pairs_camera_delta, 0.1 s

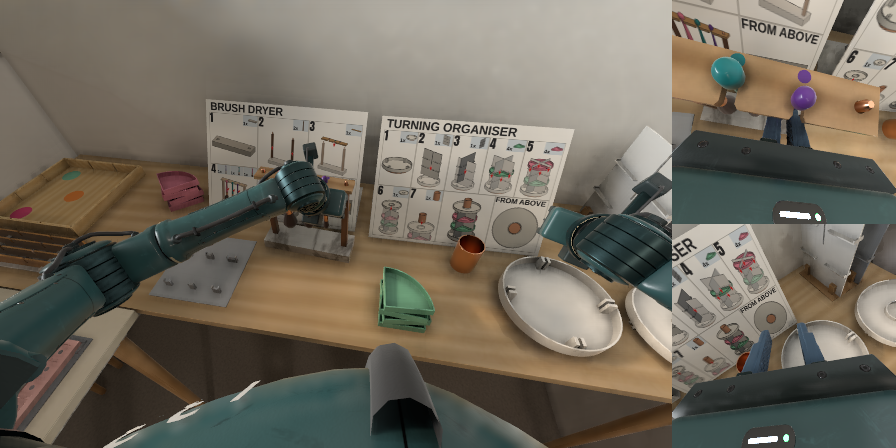R 405 8 499, 45 -9 89, 83 41 -38, 37. L -23 -34 639, 15 11 98, 97 17 -17, 9. Base. Head 10 46. Camera 576, 0 -70 -72

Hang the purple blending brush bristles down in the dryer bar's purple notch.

R: position x=+0 y=+0 z=+0 | L: position x=+2 y=-2 z=+5 rotation rx=+0.1 ry=+0.0 rz=+0.0 grip=-9 | base forward=+0 left=+0 turn_left=+0.0 | head pan=-0.2 tilt=-0.1
